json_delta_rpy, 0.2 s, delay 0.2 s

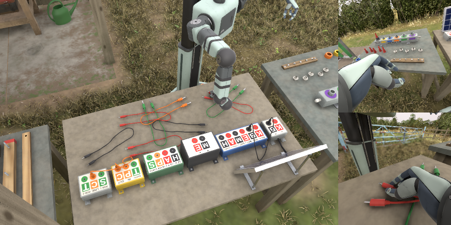R 273 -264 11, -72 -2 -70, -3 100 1, 4, tips 14 27 105, 14 50 106, 5 37 62, -8 34 55. L 346 375 251, 6 -54 -84, -99 -12 0, 14, tips 13 -20 104, 13 -58 105, 6 -37 62, -9 -34 55. Base. Camera 761 -1199 1238, -39 43 -81, 74 67 0

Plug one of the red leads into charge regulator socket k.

{"right": {"grip": 0.00, "thumb": {"thumb_x": 1.0, "thumb_y": 10.6, "thumb_z": -3.9}, "index": {"index_x": 2.4, "index_y": -9.4, "index_z": -4.6}, "middle": {"middle_x": 0.4, "middle_y": -0.6, "middle_z": -2.3}, "ring": {"ring_x": 0.0, "ring_y": 0.0, "ring_z": -3.1}}, "left": {"grip": 0.17}}
